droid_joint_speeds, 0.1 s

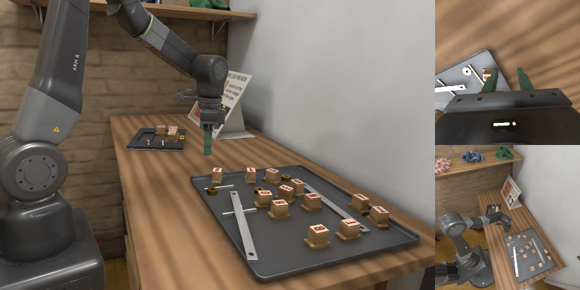R joints -14 27 92 1 61 44, 504 44 85, 0 1 -100, 50 86 1, 43. Torso joints 444. Base. Camera 78 -677 365, 51 80 -31, 85 -52 5

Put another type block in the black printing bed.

[0.37, -0.02, 0.04, -0.03, 0.01, 0.07, 0.61, 0.000, 0.000, 0.000, 0.00]
